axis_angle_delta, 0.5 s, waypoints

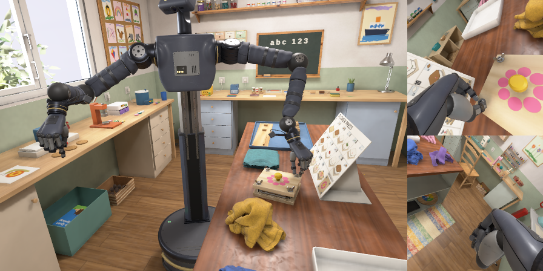R 578 -445 295, 0 -1 -100, 100 0 0, 0, tips 21 44 80, 17 48 125, 6 43 74, -10 40 66, -22 39 60. L 428 464 73, 0 0 -100, -94 -34 0, 1, tips 26 -36 124, 16 -59 126, 7 -44 65, -10 -42 58, -22 -41 53. Base. Camera 1413 5 629, -94 4 -34, 6 100 -5

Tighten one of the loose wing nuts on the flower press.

right position: 0.0 -0.1 0.0; thumb: 0.0 0.0 0.0; index: 0.0 0.0 0.0; middle: 0.0 0.0 0.0; ring: 0.0 -0.1 0.1; little: 0.0 0.0 0.0
left rotation: 0.01 0.00 -1.00 8.3; gripper: 0.0; thumb: -1.0 -0.4 -0.1; index: 0.1 0.7 -0.2; middle: 0.0 0.0 0.1; ring: 0.0 0.0 0.1; little: 0.0 0.0 0.0
base: 0.0 0.0 0.0
